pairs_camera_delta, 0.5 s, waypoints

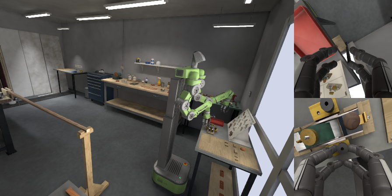R 687 313 1511, 6 96 28, -73 23 -64, 18, tips 18 -17 147, 18 16 146, -18 8 143, -18 -8 143. L 1026 178 1727, -9 95 32, 88 -7 46, 26, tips 18 21 146, 18 -21 147, -18 -21 147, -18 21 147. Base. Camera 766, 8 -94 -32

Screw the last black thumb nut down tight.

R: position x=+17 y=-3 z=+3 rotation rx=+10.1 ry=+62.0 rz=+11.6 grip=-15 thumb thumb_x=+0 thumb_y=+8 thumb_z=-2 index index_x=+0 index_y=-7 index_z=-2 middle middle_x=+0 middle_y=+0 middle_z=+0 ring ring_x=+0 ring_y=+0 ring_z=+0 | L: position x=+0 y=+0 z=+0 rotation rx=+0.1 ry=+0.0 rz=+0.0 grip=-1 thumb thumb_x=+0 thumb_y=+0 thumb_z=+0 index index_x=+0 index_y=+0 index_z=+0 middle middle_x=+0 middle_y=+0 middle_z=+0 ring ring_x=+0 ring_y=+0 ring_z=+0 | base forward=+0 left=+0 turn_left=+0.0
